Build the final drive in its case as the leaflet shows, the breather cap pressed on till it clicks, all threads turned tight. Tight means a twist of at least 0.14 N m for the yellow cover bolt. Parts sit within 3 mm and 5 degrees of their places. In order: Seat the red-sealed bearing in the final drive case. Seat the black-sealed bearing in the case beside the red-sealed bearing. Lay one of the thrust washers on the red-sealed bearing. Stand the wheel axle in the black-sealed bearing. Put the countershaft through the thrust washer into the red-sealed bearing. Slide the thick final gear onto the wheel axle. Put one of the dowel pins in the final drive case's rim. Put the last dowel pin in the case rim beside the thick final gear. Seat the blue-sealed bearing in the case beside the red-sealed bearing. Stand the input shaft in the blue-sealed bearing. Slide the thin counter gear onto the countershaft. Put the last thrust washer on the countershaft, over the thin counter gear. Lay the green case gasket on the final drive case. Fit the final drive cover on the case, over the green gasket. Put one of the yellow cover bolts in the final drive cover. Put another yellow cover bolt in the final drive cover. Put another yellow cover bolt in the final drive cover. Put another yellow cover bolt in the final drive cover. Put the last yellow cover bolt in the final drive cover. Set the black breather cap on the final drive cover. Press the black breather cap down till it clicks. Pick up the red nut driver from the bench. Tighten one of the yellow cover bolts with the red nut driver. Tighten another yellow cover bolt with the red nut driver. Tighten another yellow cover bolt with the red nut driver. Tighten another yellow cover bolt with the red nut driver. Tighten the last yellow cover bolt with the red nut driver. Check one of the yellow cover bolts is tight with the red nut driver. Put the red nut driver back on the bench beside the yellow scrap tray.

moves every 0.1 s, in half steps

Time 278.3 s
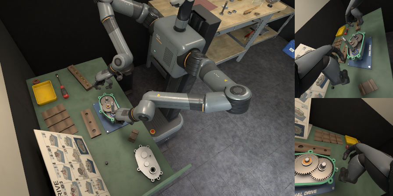C555 R458714408499599487400498497014t517525608i526567609m506544575r487540567e456625491 L494709355500600500595500467019t517478610i526428611m506456578r487460567e599630343

Lt499542512i504456504m500455539r499474541
Lt500551498i504454497m500422529r495438545
Lt501541487i503467491m500424510r493413521
Lt501523486i502480491m500451493
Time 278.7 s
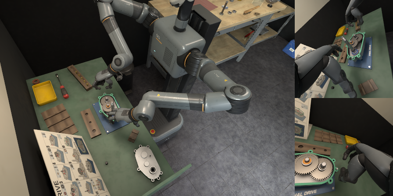C555 R458714408499599487400498497014t517525608i526567609m506544575r487540567e456625491 L494709355501600501595500467096t517531612i531377610m506379613r482389614e599630343

hold
Lt500504496r499490493
hold
hold
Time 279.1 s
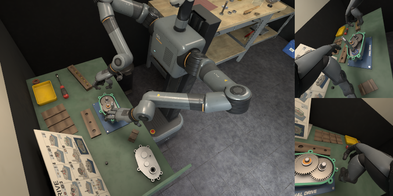C555 R458714408499599487400498497014t517525608i526567609m506544575r487540567e456625491 L494709355500600500595500467096t517536607i532371607m506369608r480370604e599630343

R498500502500494502500 L507504492500496500500t500498501i500502503m500503503r500502503
R494498502502490502500 L515510483500492500500t500494505i499508507m500509507r501508508
R492498501502484502500 L524518476500488500500t500489509i499511509m500512509r501511510
R490496501502478502500 L531524466500484500500t500495505i500502501m500501500r501507505
